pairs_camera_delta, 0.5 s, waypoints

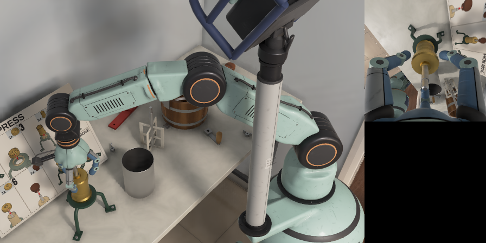R -295 154 1240, -2 70 72, 5 -72 70, 66, tips 0 -42 146, 36 21 147, -35 20 146. Base. Camera 1205, 2 -70 -72

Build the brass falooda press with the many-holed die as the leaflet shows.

position x=+0 y=+0 z=+0 rotation rx=+1.5 ry=-47.0 rz=-49.1 grip=-1 thumb thumb_x=+0 thumb_y=+1 thumb_z=+0 index index_x=+0 index_y=+0 index_z=+0 middle middle_x=-1 middle_y=+0 middle_z=+0 | base forward=+0 left=+0 turn_left=+0.0
